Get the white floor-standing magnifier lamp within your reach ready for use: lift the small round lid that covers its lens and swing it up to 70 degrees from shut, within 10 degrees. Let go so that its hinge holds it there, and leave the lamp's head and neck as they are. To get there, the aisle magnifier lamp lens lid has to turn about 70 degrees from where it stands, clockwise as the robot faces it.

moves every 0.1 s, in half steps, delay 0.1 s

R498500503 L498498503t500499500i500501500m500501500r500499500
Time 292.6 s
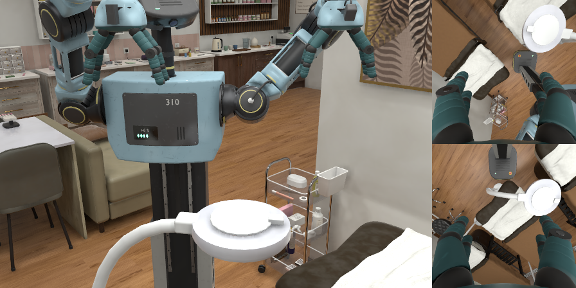C519 R459532433500600500600500491112t519434631i519566631m481566631r481434631e415508488 L560535455500600500400500509112t519566631i519434631m481434631r481566631e569517522

L494504499500496500500t500488500i500512500m500512500r500488500
L488512493500488500500t500491503i500514504m500514504r500486504
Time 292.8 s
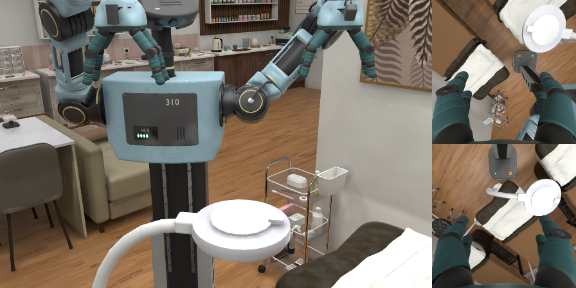C519 R459532433500600500600500491112t519434631i519566631m481566631r481434631e416508488 L560535455500600500400500509112t519565631i519434631m481434631r481566631e569517522

L478524482500478500500t500496500i500504500m500504500r500496500
L470536472500466500500t500497499i500502499m500502499r500498499
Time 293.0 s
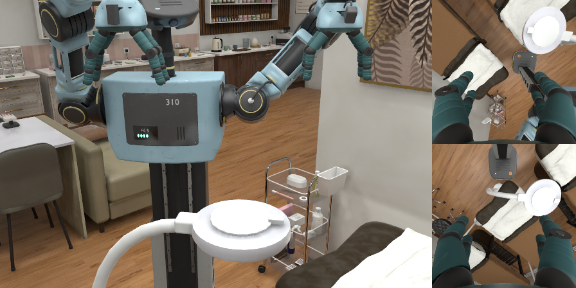C519 R459532433500600500600500491112t519434631i519566631m481566631r481434631e416508488 L559537453500600500400500503097t519558633i519444633m481444633r481556633e569516521

L463546465500458500500t500500498i500499498m500499498r500501498e501498479
L461550464498456499500t500498499i500501499m500501499r500499499e501498475
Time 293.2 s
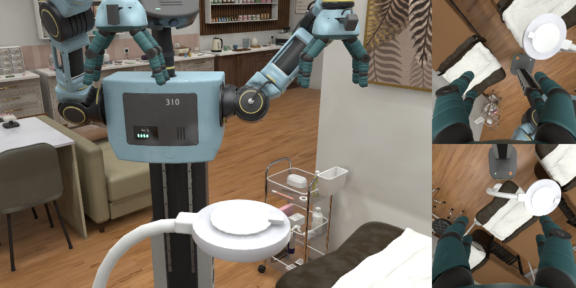C519 R459532433500600500600500491112t519434631i519566631m481566631r481434631e416508488 L556541450500600501400500490097t519556631i519443632m481443632r481557632e568515519

L461552464498456499500t500496501i500506501m500506501r500494501e506502471
L463552465497456501500t500482502i500526502m500526502r500474502e504502470
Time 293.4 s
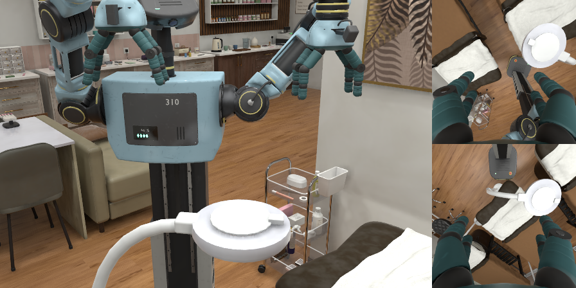C519 R459532433500600500600500491112t519434631i519566631m481566631r481434631e416508488 L553544447500600501402501480097t519556631i519444631m481444631r481556631e568515518

R497498505 L463552465499454502500t500499500i500501500m500501500r500499500e507506465
L463554465499454502500t500492500i500512500m500512500r500488500e508508463
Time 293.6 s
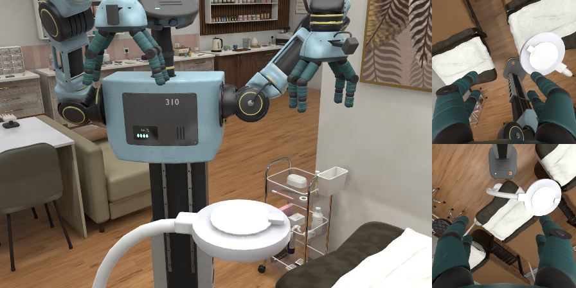C519 R459532433500600500600500491112t519434631i519566631m481566631r481434631e416507488 L550549444500600501406501467076t519547633i519455633m481455633r481545633e568515516

L463554465499456502500t500509499i500488498m500488498r500512498e508510460
L464554466497456501500t500506499e508510460
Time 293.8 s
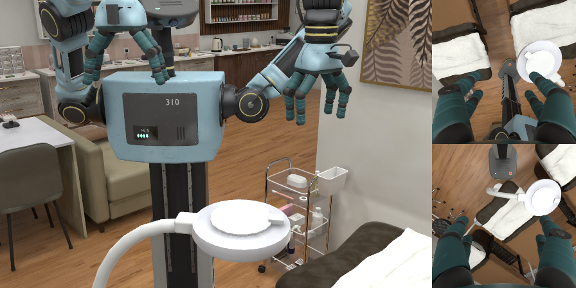C519 R459532433500600500600500491112t519434631i519566631m481566631r481434631e416507489 L547554441500600501411501454077t519548632i519455633m481455633r481545633e569515512

L464556466497456501500t500507499e506512459
L466558468499454502500r500505499e506510459
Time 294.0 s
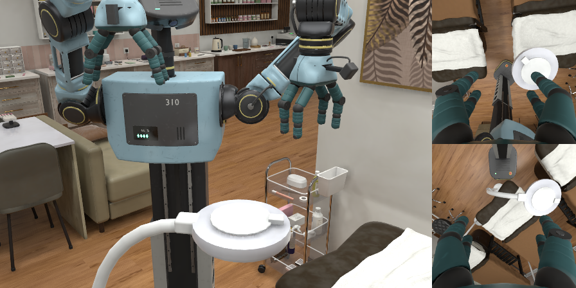C519 R459532433500600500600500491112t519434631i519566631m481566631r481434631e416508489 L544559437500600501418501442089t519553632i519449632m481449632r481551632e569516509

L467560470499454502500i500498499m500498499e498506461
L468560471499454502500e501508461
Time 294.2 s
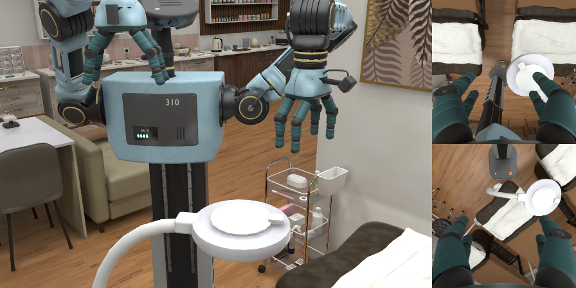C519 R459532433500600500600500491112t519434631i519566631m481566631r481434631e416508489 L541565434500600501428501431093t519555631i519446632m481446632r481554632e570517505

L472560473498456499500e500508462
L472562476498456499500e498508461
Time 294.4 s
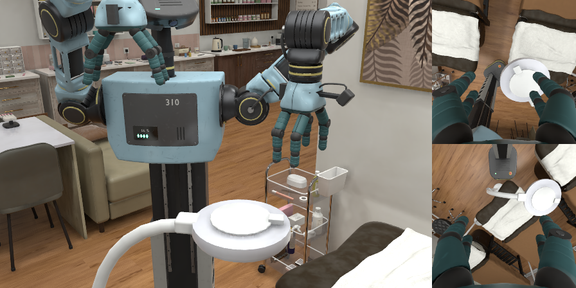C519 R459532433500600500600500491112t519434631i519566631m481566631r481434631e416508489 L539570431500600501438501422093t519555631i519446631m481446631r481554631e569517502

L474564477497456501500e502514462
L476568481499454502500e500514465
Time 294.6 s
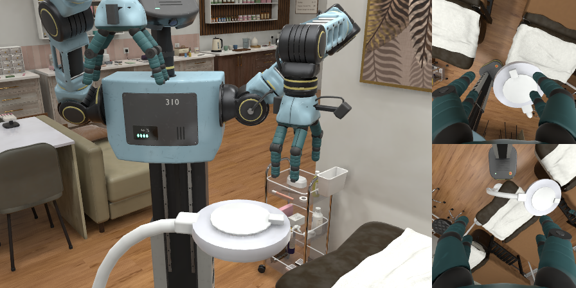C519 R459532433500600500600500491112t519434631i519566631m481566631r481434631e415507489 L536577428500600501452501412093t519555631i519445631m481445631r481554631e569518497

L481566486499456502500
L486560489500460500500
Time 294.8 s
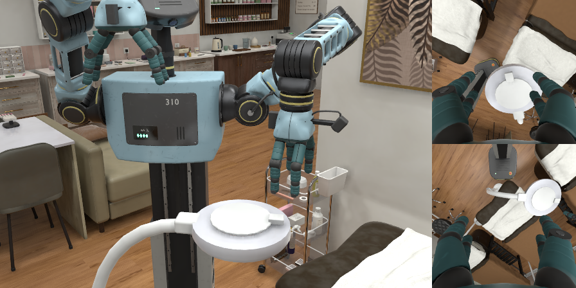C519 R459532433500600500600500491112t519434631i519566631m481566631r481434631e416507489 L535584426500600501465501406093t519555631i519445631m481445631r481554631e569519494

L490548494497468501500
L494536499497478501500e503510488
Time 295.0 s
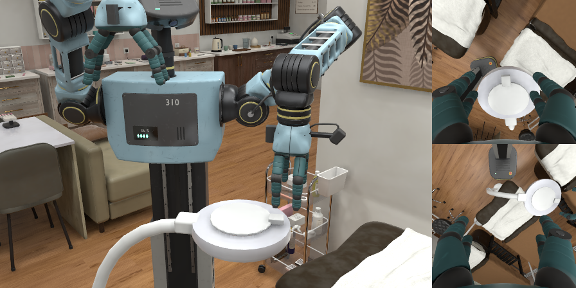C519 R459532433500600500600500491112t519434631i519566631m481566631r481434631e416508489 L534588425500600501473501404093t519555631i519445631m481445631r481554631e568519493

L496522502497486501500e511514490
Le512518491
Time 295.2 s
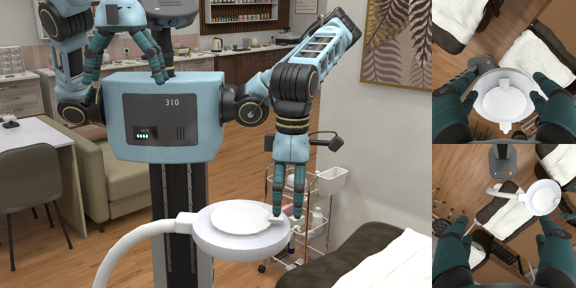C519 R459532433500600500600500491112t519434631i519566631m481566631r481434631e416508489 L533591425500600501480500402093t519555631i519445631m481445631r481554631e568519492

L498504503500496500500
hold
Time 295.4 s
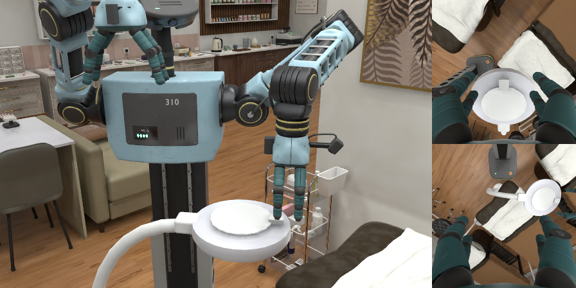C519 R459532433500600500600500491112t519434631i519566631m481566631r481434631e416508489 L534592425499600500482500402093t519555631i519445631m481445631r481554631e570521491

R496500502
hold
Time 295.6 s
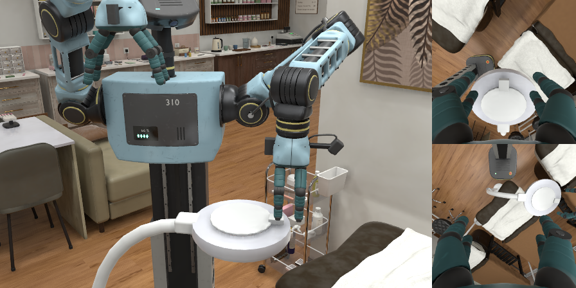C519 R459532433500600500600500491112t519434631i519566631m481566631r481434631e416508489 L534592425500600501482500402093t519555631i519445631m481445631r481554631e570521491

hold
hold
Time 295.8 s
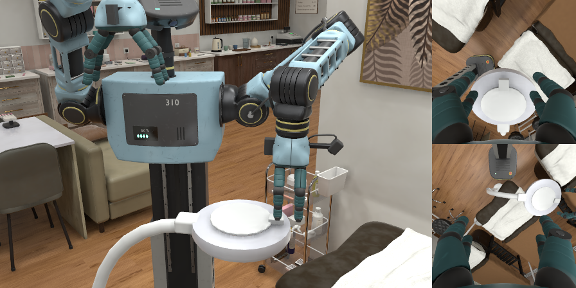C519 R459532433500600500600500491112t519434631i519566631m481566631r481434631e416508489 L533592425500600501482500402093t519555631i519445631m481445631r481554631e570521491

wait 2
L497498505
hold
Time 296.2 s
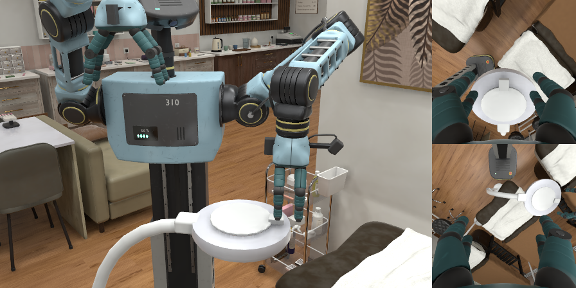C519 R459532433500600500600500491112t519434631i519566631m481566631r481434631e416508489 L534592425500600501482500402093t519555631i519445631m481445631r481554631e570521491

L497496505
hold
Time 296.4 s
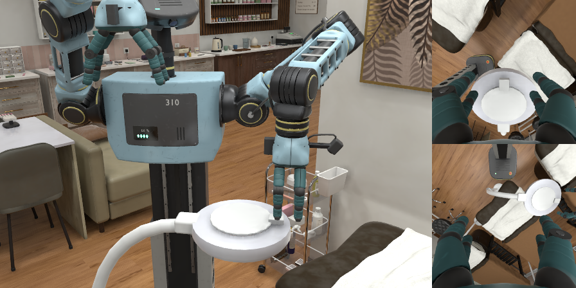C519 R459532433500600500600500491112t519434631i519566631m481566631r481434631e416508489 L533592425500600501482500402093t519555631i519445631m481445631r481554631e570521491

hold
hold
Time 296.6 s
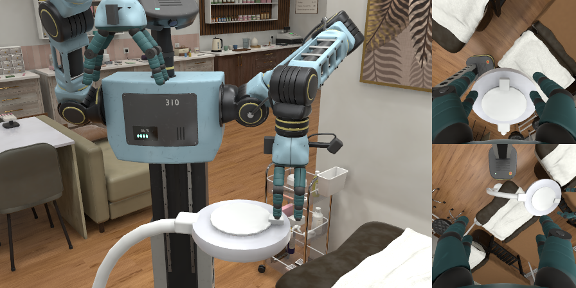C519 R459532433500600500600500491112t519434631i519566631m481566631r481434631e416508489 L533591425500600501482500402093t519555631i519445631m481445631r481554631e570521491

L498510503t500493500i500508500m500508500r500494500
L499522502t500489500i500512500m500512500r500489500
L499532502t500489500i500512500m500512500r500489500
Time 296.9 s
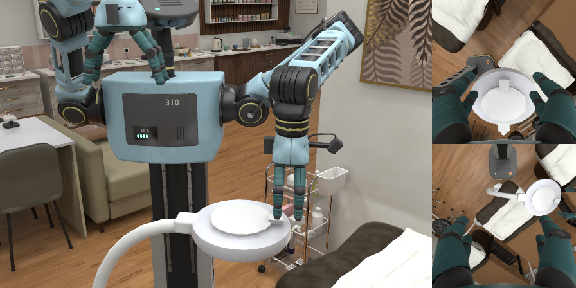C519 R459532433500600500600500491112t519434631i519566631m481566631r481434631e416508489 L533593425500600501482500402087t519552631i519448631m481448631r481552631e570522491

L500534500t500489500i500512500m500512500r500489500
L499532502t500489500i500512500m500512500r500489500
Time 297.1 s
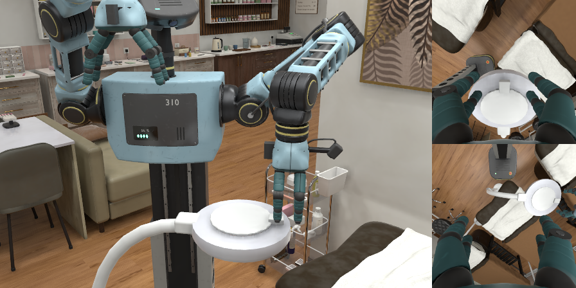C519 R459532433500600500600500491112t519434631i519566631m481566631r481434631e416508489 L533596425500600501482501402072t519544631i519456631m481456631r481545631e570522490

L499530502t500488500i500512500m500512500r500489500
L498522503t500488500i500512500m500512500r500489500
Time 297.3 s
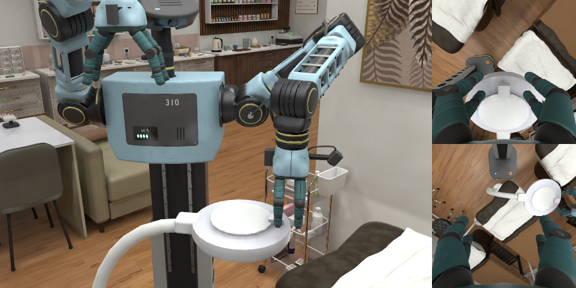C519 R459532433500600500600500491112t519434631i519566631m481566631r481434631e416508489 L534599425500600501482501402059t519538631i519462631m481462631r481539631e570523489

L498516503497502501500t500488500i500512500m500512500r500488500
Lt500488500i500512500m500512500r500488500
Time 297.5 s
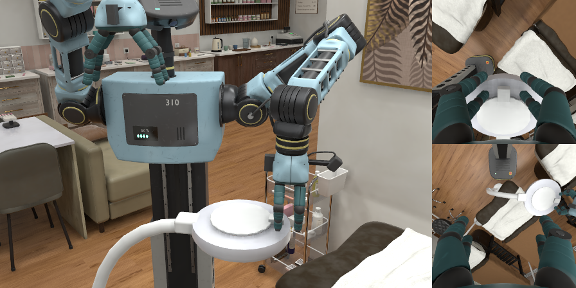C519 R459532433500600500600500491112t519434631i519566631m481566631r481434631e416508489 L534601425500600501482501402045t519530631i519469631m481469631r481533631e570523489

Lt500487500i500512500m500512500r500487500
Lt500494500i500511500m500511500r500487500
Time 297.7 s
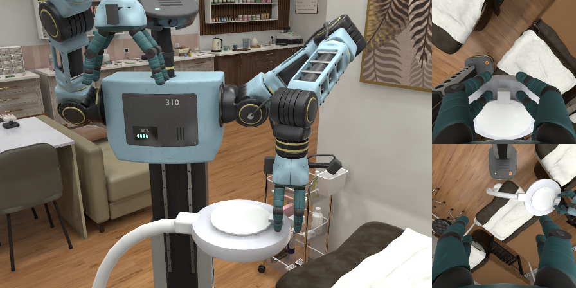C519 R459532433500600500600500491112t519434631i519566631m481566631r481434631e416508489 L534602425499600500481500402035t519525631i519474631m481474631r481528632e570524489

Lt500494500i500505500m500505500r500494500
Lt500499500r500497500
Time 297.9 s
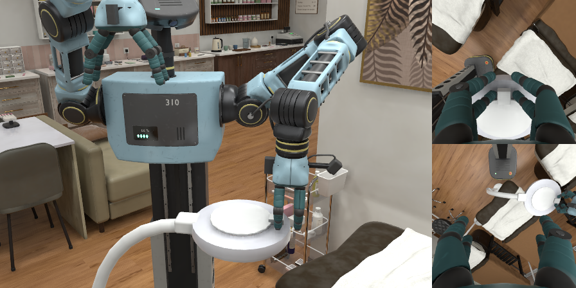C519 R459532433500600500600500491112t519434631i519566631m481566631r481434631e416508489 L534602425499600500481500402022t519518631i519480631m481480631r481521632e570524489

Lt500495498i500505498m500506498r500493497
Lt500491496i500512495m500514494r500486494
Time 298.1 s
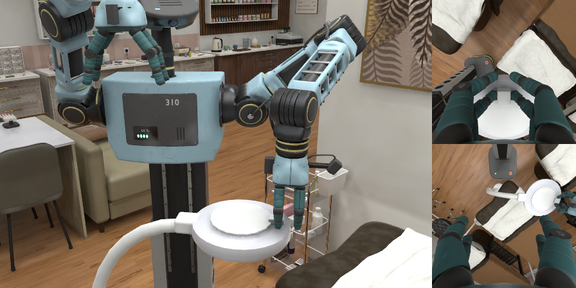C519 R459532433500600500600500491112t519434631i519566631m481566631r481434631e416508489 L534602425499600500481500402017t519516631i519483631m481481631r481519632e570524489

L496498502t500489495i500516493m500518492r500483492
L496488502r500483493
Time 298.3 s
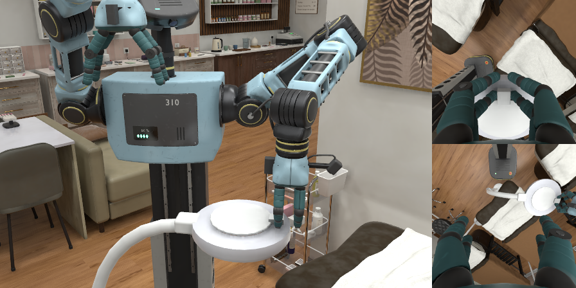C519 R459532433500600500600500491112t519434631i519566631m481566631r481434631e416508489 L534602425499600500481500402006t519511629i519489629m481482631r481518631e570524489

L495476504i500507497m500517493
L492458505t500501501i500500501m500512496r500488496
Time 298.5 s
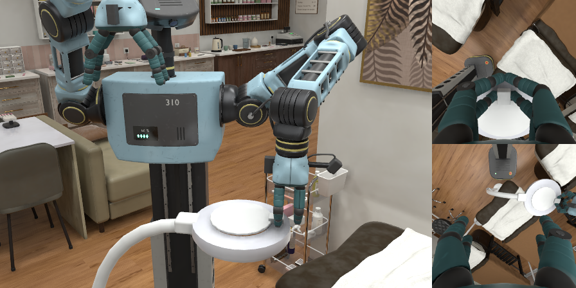C519 R459532433500600500600500491112t519434631i519566631m481566631r481434631e416508489 L534601425499600500481500402000t519507627i519495626m481483631r481518631e570523489

L487444506t500506503i500491504m500503499r500497499
L480434506
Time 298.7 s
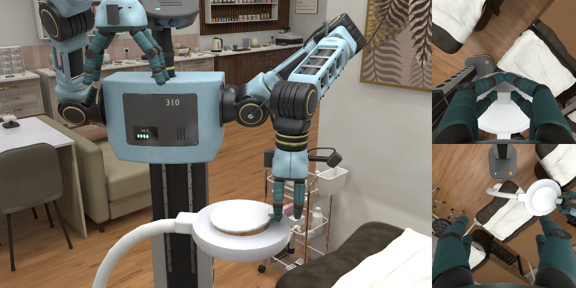C519 R459532432500600500600500491112t519434631i519566631m481566631r481434631e416508489 L533597425499600500481499402000t519508628i519494627m481483631r481518631e570523490

L474430508t500506503i500492504m500502501r500497501
L469432509i500495502m500503500r500496500e487486499
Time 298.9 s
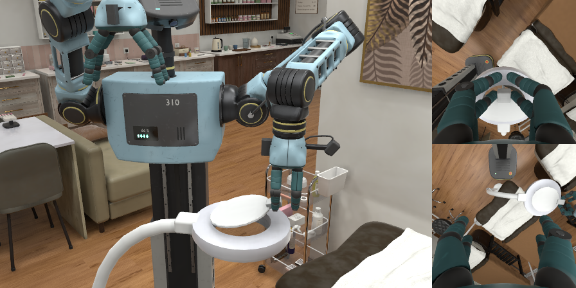C519 R459532433500600500600500491112t519434631i519566631m481566631r481434631e415508489 L531589426499600499481499402010t519513630i519487630m481482631r481519631e569520491

L463434510m500504500r500495500e493496493
L456438511m500505499e490494489
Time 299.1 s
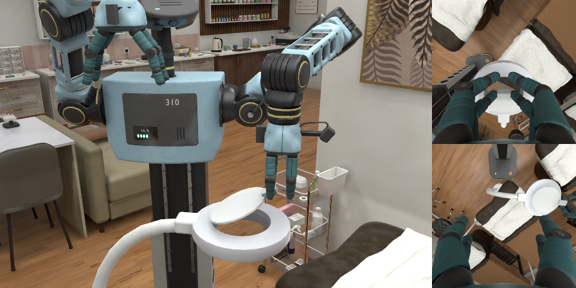C519 R459532433500600500600500491112t519434631i519566631m481566631r481434631e415507489 L528583426500600499481499402013t519515631i519485631m481482632r481519632e568519491

L453442511m500506499r500494499e486494484
L448448513r500494499e483492482
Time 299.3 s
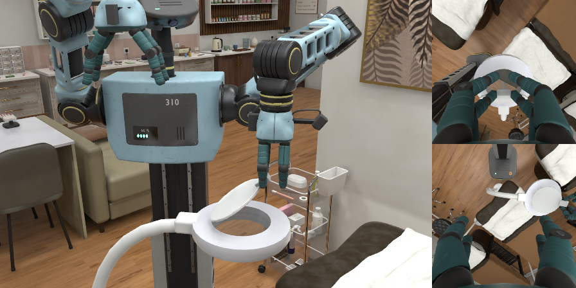C519 R459532433500600500600500491112t519434631i519566631m481566631r481434631e416508489 L525579427500600499481499402014t519515631i519485631m481482632r481518632e568519491

L442454514m500507499r500493498e483496478
L441460516m500507498e483498473
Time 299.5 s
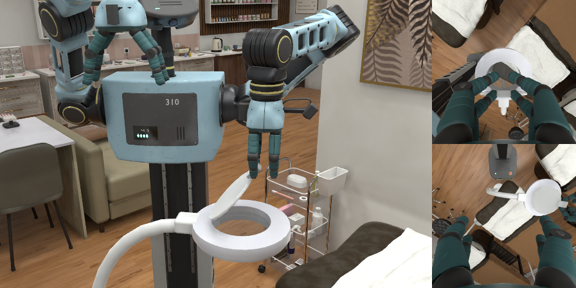C519 R459532433500600500600500491112t519434631i519566631m481566631r481434631e416507489 L521575427500600499481499402014t519515631i519485631m481482632r481518632e566518490

L445468513m500508498r500492498e485502475
L456478511r500492497e489502477
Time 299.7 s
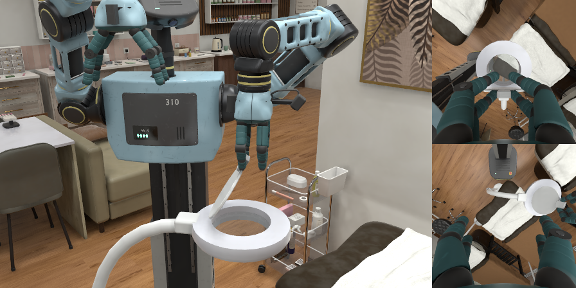C519 R459532433500600500600500491112t519434631i519566631m481566631r481434631e416507489 L514571429500600500481500402014t519515631i519485631m481482632r481518632e564518487

L469486509m500508497r500492497e491504480
L482492506m500509497r500492497
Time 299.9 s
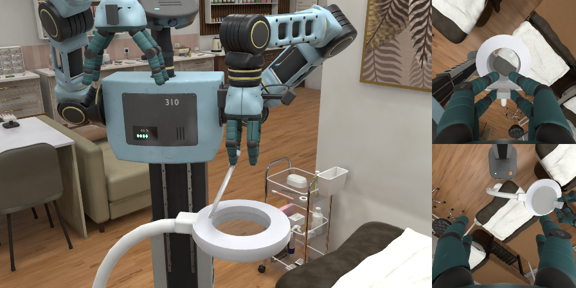C519 R459532433500600500600500491112t519434631i519566631m481566631r481434631e416508489 L512569429500600500481500402014t519515631i519485631m481482632r481517632e564518486

Lr500492497
Lm500509497r500491497
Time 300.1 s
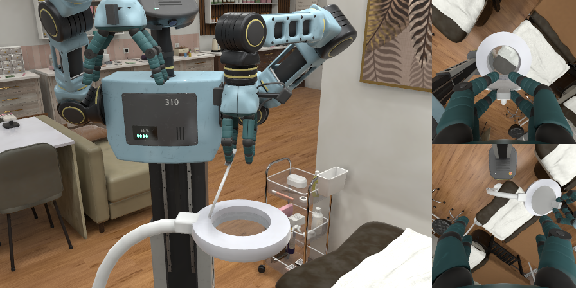C519 R459532433500600500600500491112t519434631i519566631m481566631r481434631e416507489 L510569429500600500481500402014t519515631i519485631m481483632r481517632e563518485

hold
Lm500510496r500491497
hold
Lt500501500m500509496r500492497
Lt500513500i500487500m500496498r500505498
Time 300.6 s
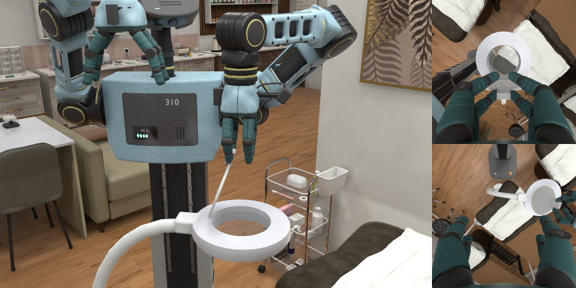C519 R459532433500600500600500491112t519434631i519566631m481566631r481434631e416507489 L510569429499600500481500402014t519515631i519485631m481484631r481516632e563518485

L498496503t500525500i500476500m500481498r500520498
L498494503t500534500i500465500m500464498r500537498
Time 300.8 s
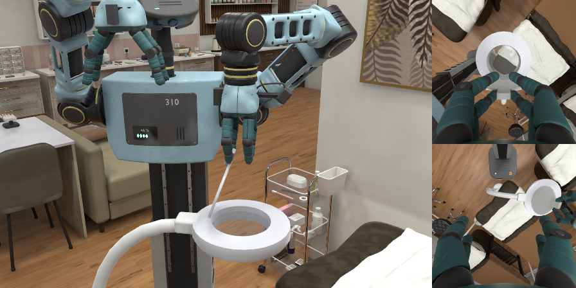C519 R459532433500600500600500491112t519434631i519566631m481566631r481434631e416507489 L510569429499600500481500402018t519517631i519483631m481483631r481517631e563518485

L501492503t500538499i500461499m500453498r500547498
L501486503t500529500i500469500m500463500r500536500
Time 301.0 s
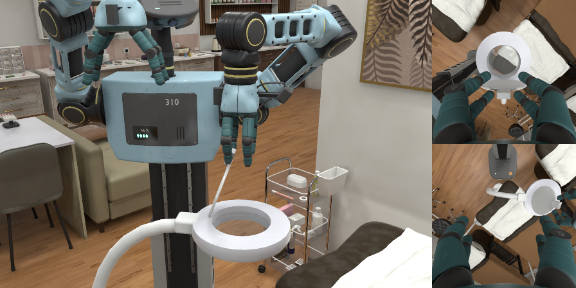C519 R459532433500600500600500491112t519434631i519566631m481566631r481434631e416507489 L510569429499600500481500402055t519537632i519466632m481469631r481531631e563518485

L501474503t500518499i500480499m500479500r500521500
L501456503
